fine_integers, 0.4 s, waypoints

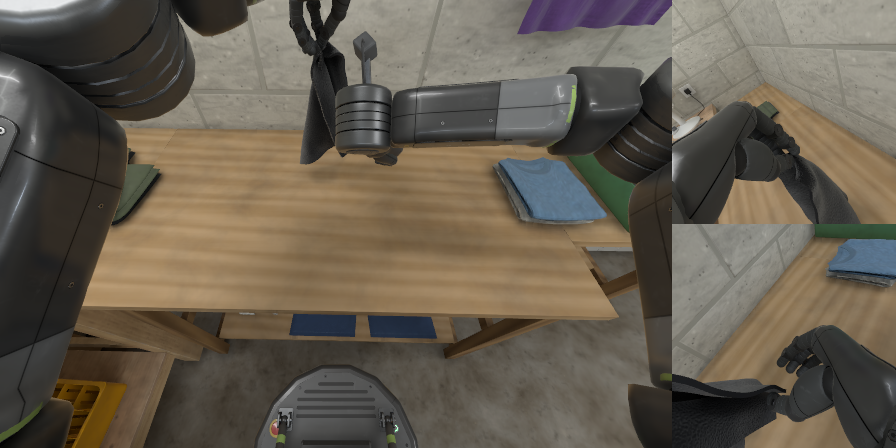R 593 -60 948, 65 36 -67, 28 -93 -24, 34, tips 15 22 125, 21 71 126, 4 71 125, -13 72 122, -28 74 109. L 620 27 1122, 34 16 -93, -31 -91 -27, 0, tips 13 -41 125, 26 -49 125, 3 -52 127, -13 -47 122, -28 -49 109. Base. Head 0 46. Camera 146 -1 1269, 58 0 -81, 0 -100 0
59256,-5993,94825,-25928,-2456,-10541,3390,1480,2245,12454,2079,7148,12555,390,7121,12537,-1281,7190,12181,-2751,7373,10923,62032,2727,112225,-28328,5199,-4502,0,1345,-4120,12462,2610,-4908,12517,327,-5202,12663,-1276,-4709,12177,-2790,-4930,10936,0,0,0,8,7988

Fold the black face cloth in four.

59253,-6007,94826,-25928,-2457,-10543,2013,1488,3016,12456,2078,6258,12561,391,6371,12541,-1282,6293,12185,-2758,6649,10925,62027,2709,112235,-28331,5195,-4506,0,1896,-7147,10987,1996,-3734,11988,481,-4132,12162,-1274,-4751,12173,-2783,-4926,10936,-15,-2,1,-21,7985
